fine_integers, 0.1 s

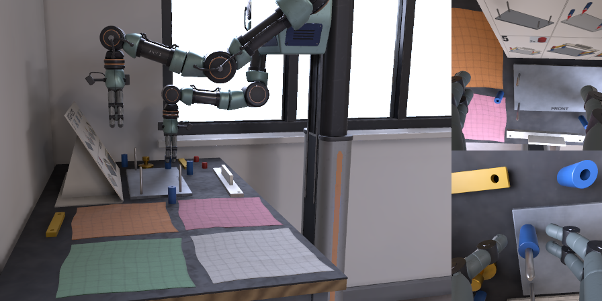R 427 -202 56, 4 2 -100, 0 100 2, 46, tips 0 -32 145, 12 31 147, -12 31 147. L 613 100 242, 0 0 -100, 0 -100 0, 126, tips 0 75 145, 12 -74 147, -12 -74 147. Base. Camera 598 1539 426, -21 -96 -19, -98 22 1
42685,-20231,5568,-1,31023,244,4583,0,-3216,14521,1152,3067,14680,-1152,3087,14658,61267,9986,24156,-31406,-4,35,12610,0,7515,14544,1151,-7409,14653,-1151,-7409,14653,0,0,0

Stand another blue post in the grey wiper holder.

42783,-20261,7871,-2,31018,245,5033,0,-3462,14603,1152,3323,14680,-1151,3259,14658,61267,10001,24157,-31403,-4,46,12610,0,7516,14543,1152,-7409,14653,-1152,-7409,14653,10,1,1
